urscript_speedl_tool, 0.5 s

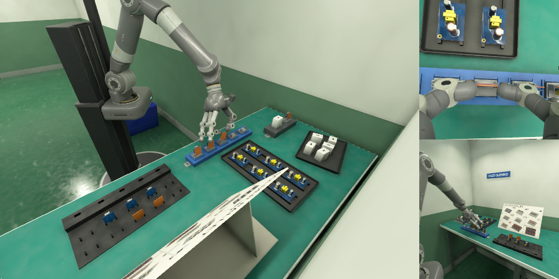R 60 482 685, 22 88 -42, -76 -11 -63, 24, tips 0 -27 158, 30 101 173, 0 21 160, -30 101 173. Base. Camera 564, 0 61 80, 100 0 0

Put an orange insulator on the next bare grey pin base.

speedl(in_tool([-0.011, 0.005, 0.022, 0.14, 0.00, 0.08]), a=5)
rq_move(239)
set_thumb([0.000, 0.000, 0.000])
set_index([0.000, 0.000, 0.000])
set_middle([0.000, 0.000, 0.000])
set_ring([0.000, 0.000, 0.000])
set_base([0.000, 0.000, 0.000])
